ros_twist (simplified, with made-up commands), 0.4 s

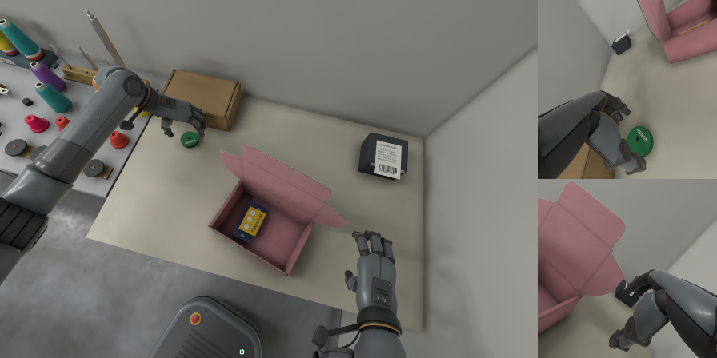R 559 -182 160, 42 10 -90, 88 22 43, 72, tips 17 2 124, 28 90 125, 6 91 125, -17 91 121. L 656 384 58, 0 0 -100, -65 76 0, 76, tips 17 0 123, 28 -93 125, 6 -93 125, -17 -93 121. Base. Camera 410 -21 695, 35 16 -92, 51 -86 5

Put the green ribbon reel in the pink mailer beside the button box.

right_twist: {linear: {x: 0.000, y: -0.001, z: 0.001}, angular: {x: 0.00, y: 0.00, z: 0.00}}
right_gripper: {position: 0.072}
right_thumb: {thumb_x: 0.000, thumb_y: 0.000, thumb_z: 0.000}
right_index: {index_x: 0.000, index_y: 0.000, index_z: 0.000}
right_middle: {middle_x: 0.000, middle_y: 0.000, middle_z: 0.000}
right_ring: {ring_x: 0.000, ring_y: 0.000, ring_z: 0.000}
left_twist: {linear: {x: 0.004, y: 0.001, z: -0.074}, angular: {x: 0.00, y: 0.00, z: 0.00}}
left_gripper: {position: 0.076}
left_thumb: {thumb_x: 0.000, thumb_y: 0.000, thumb_z: 0.000}
left_index: {index_x: 0.000, index_y: 0.000, index_z: 0.000}
left_middle: {middle_x: 0.000, middle_y: 0.000, middle_z: 0.000}
left_ring: {ring_x: 0.000, ring_y: 0.000, ring_z: 0.000}
cmd_vel: {linear: {x: 0.000, y: 0.000}, angular: {z: 0.000}}
